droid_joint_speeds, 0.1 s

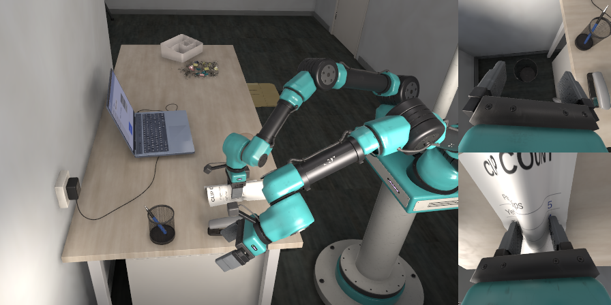R joints -22 74 65 -24 52 35, 746 50 16, 0 0 -100, 7 -100 0, 50. L joints 16 50 58 18 23 123, 860 491 210, 76 -14 -64, -27 -95 -12, 94. Camera 1002 1141 965, -17 -80 -57, -98 17 4

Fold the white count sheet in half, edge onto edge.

[-0.01, -0.02, -0.03, 0.03, 0.06, -0.02, 0.57, 0.00, 0.00, 0.00, 0.00, 0.00, 0.00, 0.00]
